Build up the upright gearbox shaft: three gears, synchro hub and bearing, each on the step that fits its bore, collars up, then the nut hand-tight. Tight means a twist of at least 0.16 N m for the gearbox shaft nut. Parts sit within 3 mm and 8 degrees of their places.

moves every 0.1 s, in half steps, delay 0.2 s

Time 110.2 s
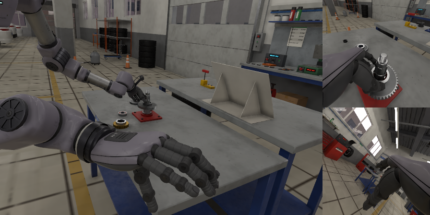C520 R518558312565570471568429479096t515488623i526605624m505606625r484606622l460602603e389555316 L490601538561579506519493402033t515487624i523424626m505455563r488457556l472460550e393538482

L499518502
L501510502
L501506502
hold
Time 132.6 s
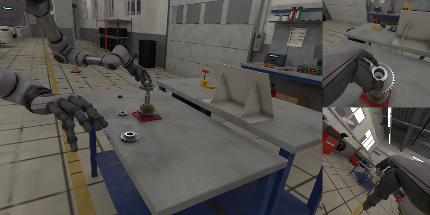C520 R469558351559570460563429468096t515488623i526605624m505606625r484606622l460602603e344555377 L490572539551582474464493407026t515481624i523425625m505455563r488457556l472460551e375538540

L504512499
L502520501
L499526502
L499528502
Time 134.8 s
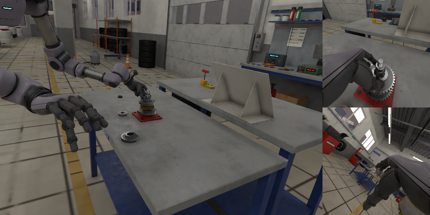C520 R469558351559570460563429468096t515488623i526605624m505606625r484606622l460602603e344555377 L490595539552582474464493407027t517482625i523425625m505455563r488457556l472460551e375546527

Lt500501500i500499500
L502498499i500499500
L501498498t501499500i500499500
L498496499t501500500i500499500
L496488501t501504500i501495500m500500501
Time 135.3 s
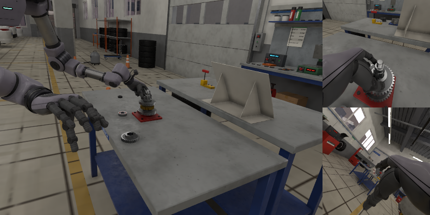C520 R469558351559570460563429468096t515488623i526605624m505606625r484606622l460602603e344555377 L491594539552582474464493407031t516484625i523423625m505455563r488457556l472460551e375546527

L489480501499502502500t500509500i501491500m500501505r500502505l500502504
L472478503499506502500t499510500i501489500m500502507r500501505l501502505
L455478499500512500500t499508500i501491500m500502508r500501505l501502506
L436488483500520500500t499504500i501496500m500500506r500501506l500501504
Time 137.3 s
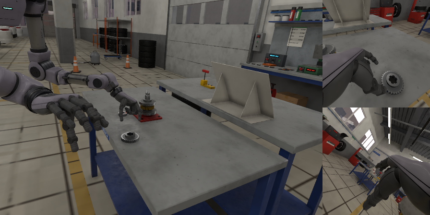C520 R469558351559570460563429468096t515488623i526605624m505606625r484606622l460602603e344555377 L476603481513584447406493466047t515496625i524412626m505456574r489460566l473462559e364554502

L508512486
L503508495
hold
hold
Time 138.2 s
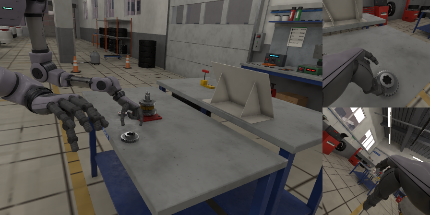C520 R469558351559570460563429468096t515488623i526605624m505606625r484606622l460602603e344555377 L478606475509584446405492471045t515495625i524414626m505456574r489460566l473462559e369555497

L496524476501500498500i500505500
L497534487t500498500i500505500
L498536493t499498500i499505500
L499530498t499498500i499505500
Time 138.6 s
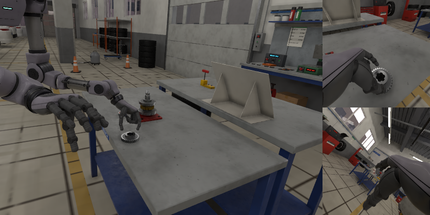C520 R469558351559570460563429468096t515488623i526605624m505606625r484606622l460602603e344555377 L477609470509584447405492471040t516492625i524419626m505456574r489460566l473462559e368555491

L500520500t500498500i500505500
L500514500t500497500i500501500
L500510500t500497500i500500499
Lt500496500i500499500
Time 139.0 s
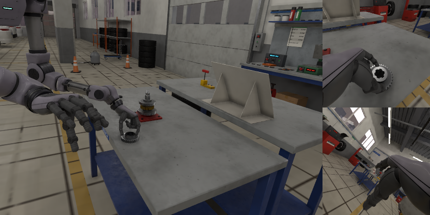C520 R470558351559570460563429468096t515488623i526605624m505606625r484606622l460602603e344555377 L477615469510584447405493471035t515490625i523424626m505456574r489460566l473462559e369555490

Lt500496500
Lt500495500
Lt499495500
hold
Lt499495499
hold
Lt499495500
Lt500494499i500506499
Lt501481497i499518496m500500497r500500498l500500498
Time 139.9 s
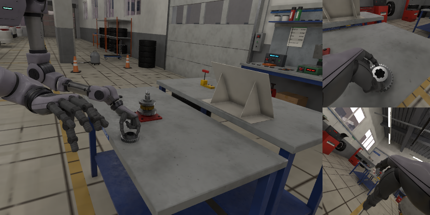C520 R469558351559570460563429468096t515488623i526605624m505606625r484606622l460602603e344555377 L477616469510584447405493471030t516484624i523424625m505456574r489460566l473462559e369555490

Lt502469492i498530491r500500497
Lt502466490i497532489m500500497l500500497
Lt502465490i497532489m500500497r500500497
Lm500500497r500500497l500500498
Lm500500497l500500498
Lm500500497r500500497l500500498
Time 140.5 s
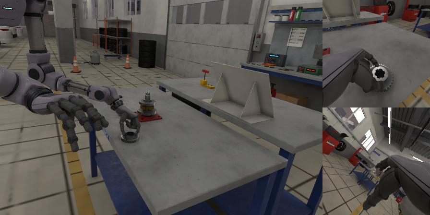C520 R470558351559570460563429468096t515488623i526605624m505606625r484606622l460602603e344555377 L477616469510584447405493471026t515482624i523427625m505456570r489460562l473462556e369555490

hold
Li497532488m500500497r500499497l500499498
L496502499
L498490499m500500497r500499498l500499498
L499474504
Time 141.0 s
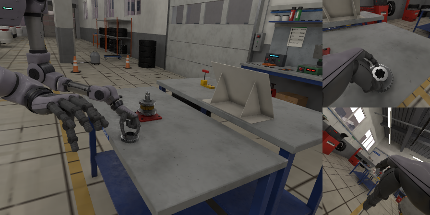C520 R470558351559570460563429468096t515488623i526605624m505606625r484606622l460602603e344555377 L477616469510584447405493471026t515482624i523427625m505456566r488459558l473462553e369555490

L502450515501492498500
L507434531501482498500t509466490m500499499r500499499l500499499
L511426554500476500500
L513424576500472500500t511466490r500499499l500499499
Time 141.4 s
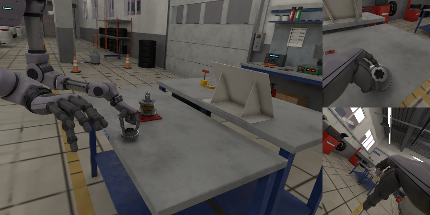C520 R469558351559570460563429468096t515488623i526605624m505606625r484606622l460602603e344555377 L476611470511584447405493469025t510481624i523427625m505456564r488459557l473461552e368555490

L516426589500470500500
L515432586500470500500
L515432586501468498500
L516434589501468498500
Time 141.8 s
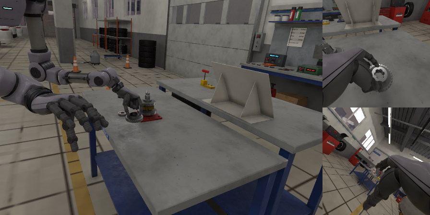C520 R469558351559570460563429468096t515488623i526605624m505606625r484606622l460602603e344555377 L480595487522585451415492449026t512482624i523427625m505455563r488458556l472460551e366554499

L516434591500468500500
L516432589500470500500
L516432589500468500500t509466489r500499500
L516438589500468500500
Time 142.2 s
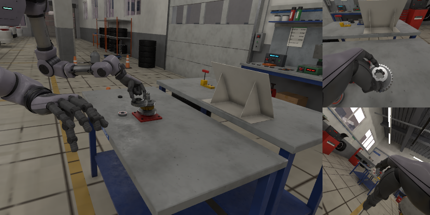C520 R469558351559570460563429468096t515488623i526605624m505606625r484606622l460602603e344555377 L483582505533584457429493430026t513482624i523427625m505455563r488458556l472460551e367551515

L518446589501470498500
L517458585501474498500
L515472578500476500500
L513484569500480500500
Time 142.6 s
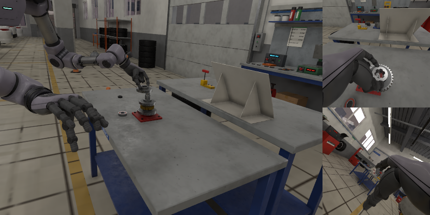C520 R469558351559570460563429468096t515488623i526605624m505606625r484606622l460602603e344555377 L487570524542584465445493417026t515482624i523427625m505455563r488457556l472460551e372543533

L511500554500484500500
L506510539502490501500
L503514521502494501500
L502512509
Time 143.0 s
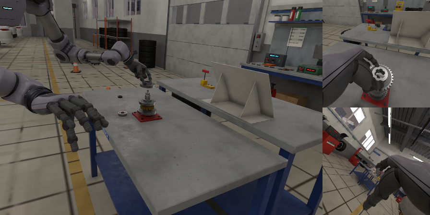C520 R469558351559570460563429468096t515488623i526605624m505606625r484606622l460602603e344555377 L489568536546584470456493411026t515482624i523427625m505455563r488457556l472460551e375535543

L501508502
hold
hold
hold
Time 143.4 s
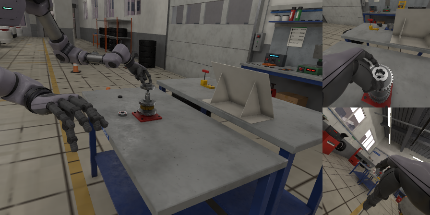C520 R469558351559570460563429468096t515488623i526605624m505606625r484606622l460602603e344555377 L490571539546584472458493409026t515482624i523427625m505455563r488457556l472460551e375536542

L501498502500496500500
L501502502
L502512501499496498500
L500520500
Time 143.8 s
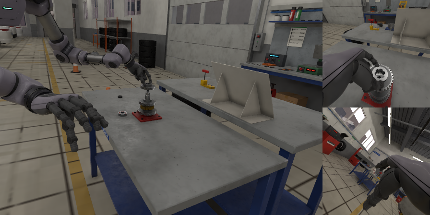C520 R469558351559570460563429468096t515488623i526605624m505606625r484606622l460602603e344555377 L490571539546584473460493409026t515482624i523427625m505455563r488457556l472460551e376536542

L499522502500500500500
L501518502t508466489
L501514502
L500512500
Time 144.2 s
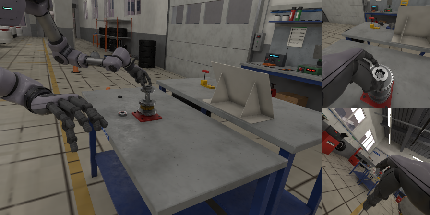C520 R469558351559570460563429468096t515488623i526605624m505606625r484606622l460602603e344555377 L490576539547584473460493409026t515482624i523427625m505455563r488457556l472460551e375538539

L500510500
L499510502
L499510502
L500512500
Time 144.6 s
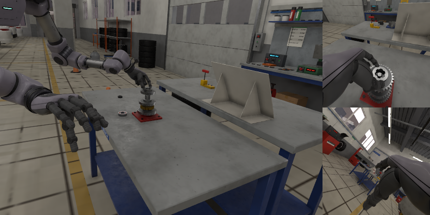C520 R469558351559570460563429468096t515488623i526605624m505606625r484606622l460602603e344555377 L490579539547584473460493409026t517482624i523427625m505455563r488457556l472460551e375540537

L502512501
L502512501
L501512502
L500516500
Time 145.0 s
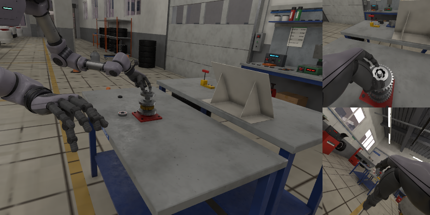C520 R469558351559570460563429468096t515488623i526605624m505606625r484606622l460602603e344555377 L490582539547584473460493409026t517482624i523427625m505455563r488457556l472460551e375541535

L502516501
L502518501
L502512501
L502506501
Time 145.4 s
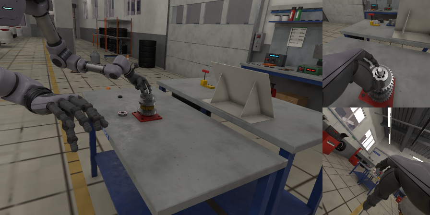C520 R469558351559570460563429468096t515488623i526605624m505606625r484606622l460602603e344555377 L490586540547584473460493409026t516482624i523427625m505455563r488457556l472460551e375542533

hold
L502498501
hold
hold
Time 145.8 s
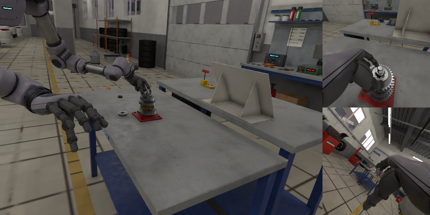C520 R469558351559570460563429468096t515488623i526605624m505606625r484606622l460602603e344555377 L490588540547584473460493409026t516482624i523427625m505455563r488457556l472460551e375543532

L502498501t503482497i498517496
Lt500501500i500501500
L502496501i500499500
L502494501
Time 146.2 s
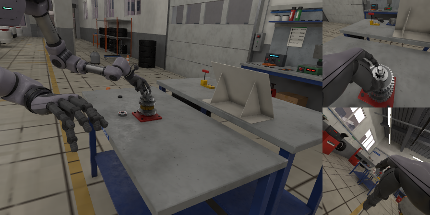C520 R469558351559570460563429468096t515488623i526605624m505606625r484606622l460602603e344555377 L490588540547584473460493409026t516482624i523427625m505455563r488457556l472460551e375543532

Lt501500500i500499500
L499496502
L496492501500498500500t501504500i500495500m500500501
L487488501t501508500i501492500m500501505r500502504l500501504
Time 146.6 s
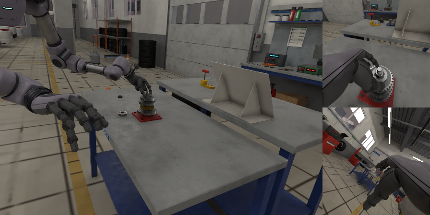C520 R469558351559570460563429468096t515488623i526605624m505606625r484606622l460602603e344555377 L490587539547584473460493409030t515485624i523425625m505455563r488457556l472460551e375543532

L470494503500494500500t500509500i501489500m500502507r500501505
L453506506499490502500t499509500i501489500m500502508r500501505l500501504
L432522507501488502500t499506500i501492500m500500506r500501506l500501505
L419534508502488501500i500496500m500499504
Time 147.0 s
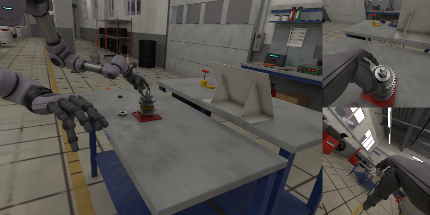C520 R470558351559570460563429468096t515488623i526605624m505606625r484606622l460602603e344555377 L486586540548584475463493407042t516492625i524415626m505457568r488458560l473461554e372542534

L409544507500486500500r500501504l500501504
L409546507500486500500r500501502
L414546507500488500500m500500501
L420544504500492500500
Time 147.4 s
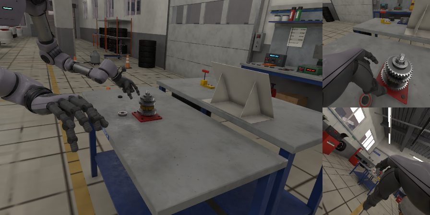C520 R469558351559570460563429468096t515488623i526605624m505606625r484606622l460602603e344555377 L469593542550584480472494404050t515497625i524410626m505456573r489459565l473462559e359539536

L433540503500494500500
L446538502500494500500
L458536502
L471532501500496500500
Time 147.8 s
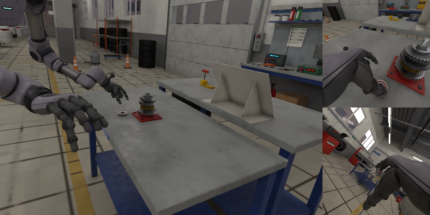C520 R469558351559570460563429468096t515488623i526605624m505606625r484606622l460602603e344555377 L453602543551584484478494403050t515497625i524410626m505456574r489460566l473462560e347537535

L483526502
L494516500
L500508500
hold
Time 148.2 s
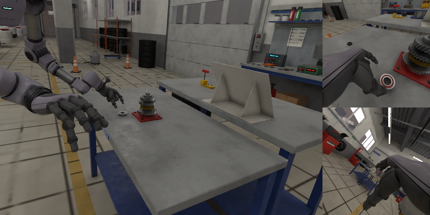C520 R469558351559570460563429468096t515488623i526605624m505606625r484606622l460602603e344555377 L448608543551584485481494402050t515497625i524410626m505456574r489460566l473462560e342538532

hold
hold
L510502492t500497500i500504500
L523508483t500496500i500505500
L528520478499500502500i500505500
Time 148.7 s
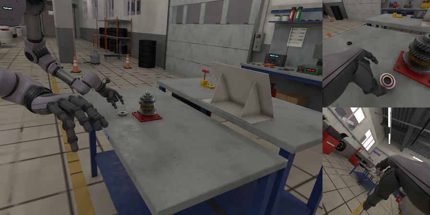C520 R469558351559570460563429468096t515488623i526605624m505606625r484606622l460602603e344555377 L448608543551584485481494402050t515497625i524410626m505456574r489460566l473462560e342538531

L526530480t500496500i500505500
L516538488t500496500i500505500
L505540495i500505500
L500534500t500497500i500505500
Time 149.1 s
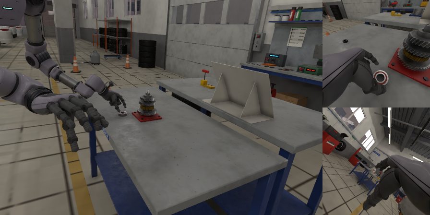C520 R469558351559570460563429468096t515488623i526605624m505606625r484606622l460602603e344555377 L453613539551585484481494402042t515493625i524416626m505456574r489460566l473462560e347543525

L500522500498500499500i500505500
L500510500t500498500i500505500
Lt500497500i500505500
Lt499497500i499505500
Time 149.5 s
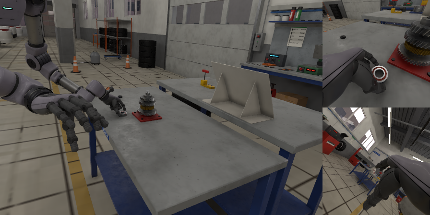C520 R469558351559570460563429468096t515488623i526605624m505606625r484606622l460602603e344555377 L454619539551585484481493402036t516490625i523422626m505456574r489460566l473462560e350546521

Lt499496500i500499500
Lt499501500
Lt501495500i500507499m500500499l500500499
Lt501488499i499514498m500500497r500500497l500500498
Lt501482498i498519496l500500497
Lm500500497r500500497
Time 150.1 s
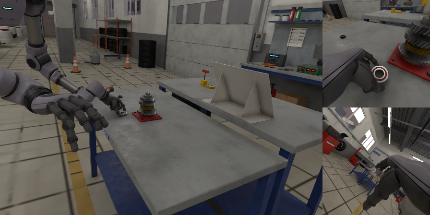C520 R469558351559570460563429468096t515488623i526605624m505606625r484606622l460602603e344555377 L454619539551585484481493402032t515487625i523425626m505456574r489460566l473462559e350546521

Lt502481497i499518496m500500497r500500497l500500498
Lt502481497m500500497l500500498
L500488500m500500497r500500497l500500498
L502472501t502482497m500500497r500499497l500500498
L510450501
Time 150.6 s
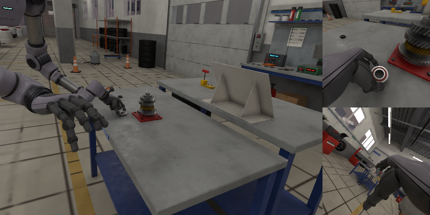C520 R469558351559570460563429468096t515488623i526605624m505606625r484606622l460602603e344555377 L454619539551585484481493402030t514486625i523427626m505456569r489460561l473462556e350546521

L518432501m500500497r500499497l500499498
L533418500
L545410501t504482497m500500497r500499498l500499498
L553406501
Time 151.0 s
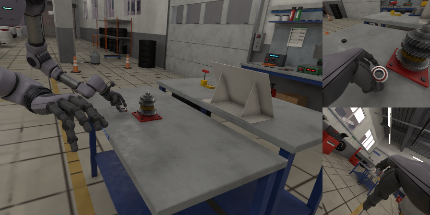C520 R469558351559570460563429468096t515488623i526605624m505606625r484606622l460602603e344555377 L455610539551585484481493402030t513486624i523427626m505456566r488459558l473462554e348544525

L556402500
L556400500m500499499r500499499l500499499
L553408501
L558422500
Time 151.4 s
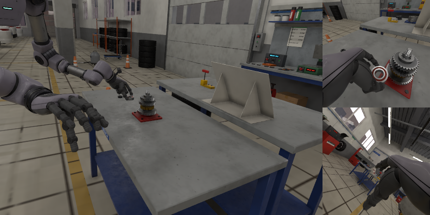C520 R469558351559570460563429468096t515488623i526605624m505606625r484606622l460602603e344555377 L465591539551585484481493402030t514486624i523426626m505456563r488458556l473461552e355541533

L564440500
L568464501
L565484502
L551502501
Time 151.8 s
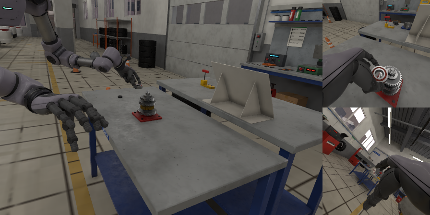C520 R469558351559570460563429468096t515488623i526605624m505606625r484606622l460602603e344555377 L478574539551585484481493402030t514486624i523426626m505455562r488457555l472460551e368540537

L539512500
L521518499
L508516500
hold
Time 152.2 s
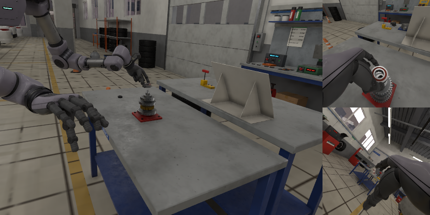C520 R470558351559570460563429468096t515488623i526605624m505606625r484606622l460602603e344555377 L488573539550585484481493402030t514486624i523426626m505455562r488457555l472460551e379543531

hold
L500500500
hold
hold
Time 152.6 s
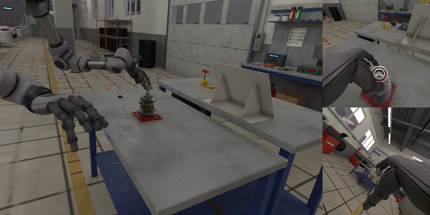C520 R469558351559570460563429468096t515488623i526605624m505606625r484606622l460602603e344555377 L490576539551585484481493402030t514486624i523426626m505455562r488457555l472460551e379544529

L500500500
L501504498
L501508498
L500510500
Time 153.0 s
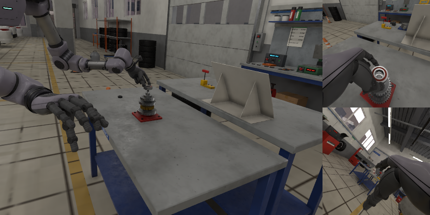C520 R469558351559570460563429468096t515488623i526605624m505606625r484606622l460602603e344555377 L490576539551585484481493402030t514486624i523426626m505455562r488457555l472460551e379544529

L499512502
L499512502
L500512500
L500510500
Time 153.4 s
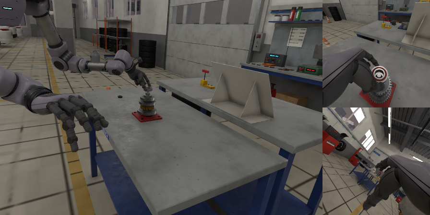C520 R469558351559570460563429468096t515488623i526605624m505606625r484606622l460602603e344555377 L490579539551585484481493402030t514486624i523426626m505455562r488457555l472460551e379545528

L500510500
L500510500
L500510500
L500510500
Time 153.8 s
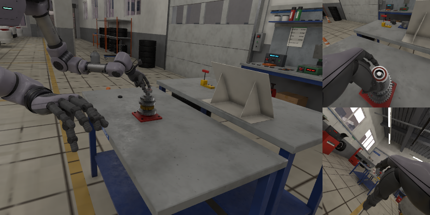C520 R469558351559570460563429468096t515488623i526605624m505606625r484606622l460602603e344555377 L490581539551585484481493402030t514486624i523426626m505455562r488457555l472460551e379545527

L500512500
L500512500
L500510500
L500508500
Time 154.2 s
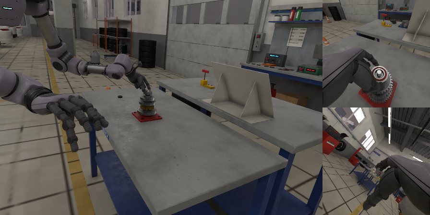C520 R469558351559570460563429468096t515488623i526605624m505606625r484606622l460602603e344555377 L490584539551585484481493402030t514485624i523426626m505455562r488457555l472460551e379546526

L500508500t504482497i498519495l500499500
L500506500
hold
hold
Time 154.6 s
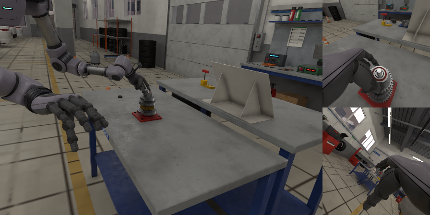C520 R469558351559570460563429468096t515488623i526605624m505606625r484606622l460602603e344555377 L490585539551585484481493402030t514486624i523427626m505455562r488457555l472460551e379546525

Lt503485498i499515496
Lt501494500i499506499
L501500498t500501500i500499500
hold
L500498500t500501500
L498496499t500501500i500499500
L496488501t500503500i500498500
L491480504t500506500i501492500m500501503r500501503l500501502
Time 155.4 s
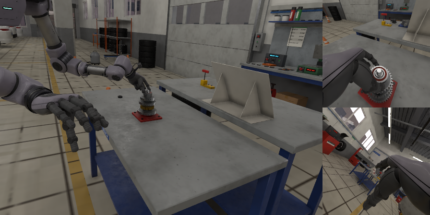C520 R469558351559570460563429468096t515488623i526605624m505606625r484606622l460602603e344555377 L490585539551585484481493402033t515488624i523424626m505455562r488457555l472460551e379546525

L476476514503500505500t500504500i501492500m500501507r500502506l500501504
L460478527505500512500t500501500i500495500m500502508r500502508l500501504
L446488548506502518500t500498500m500501507r500502506l500501505
L440500565507502522500m500500505r500501505l500501504
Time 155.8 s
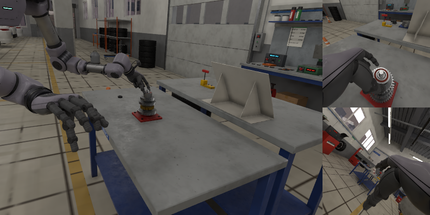C520 R470558351559570460563429468096t515488623i526605624m505606625r484606622l460602603e344555377 L488582540550585485481493402040t515492624i524418626m505456565r488458558l472460553e377545528

L438510581508502525500l500501503
L443516584507502522500m500499502l500501502
L448522590507500522500
L450524590505500520500m500500501
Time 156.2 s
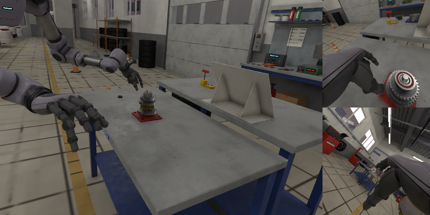C520 R469558351559570461563429468096t515488623i526605624m505606625r484606622l460602603e344555377 L475581553537592489481496402039t515490624i524417626m505457573r489460565l473462558e371534545

L452524589506500518500
L450524590506502516500
L452526591504500516500
L452526591505500514500
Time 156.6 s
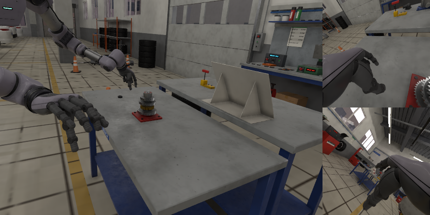C520 R469558351559570460563429468096t515488623i526605624m505606625r484606622l460602603e344555377 L464587572523597492481497402039t515490624i524417626m505456574r489460566l473462559e368518559

L452528591505500514500
L449528592505500514500
L452528589505500512500
L452528589504500509500
